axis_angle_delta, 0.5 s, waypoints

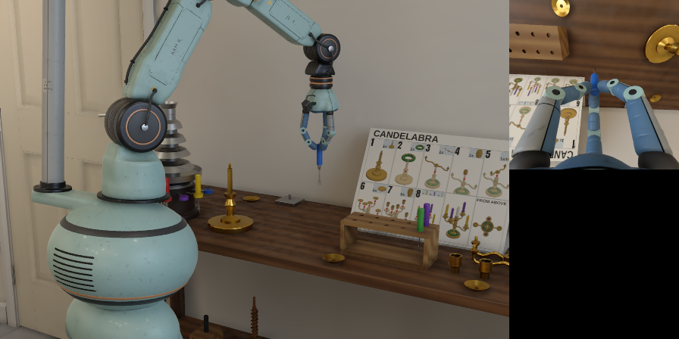R 409 -259 256, 0 0 -100, 45 89 0, 9, tips 0 -12 146, 12 7 146, -10 6 146. Base. Camera -1218 -1047 626, 83 50 -24, 52 -85 0

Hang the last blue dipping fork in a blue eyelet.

position: 0.8 19.7 -1.8; rotation: 0.03 0.00 1.00 15.5; gripper: 0.0; thumb: 0.0 1.4 -0.7; index: -1.6 -1.0 -1.0; middle: 1.7 -0.9 -1.1
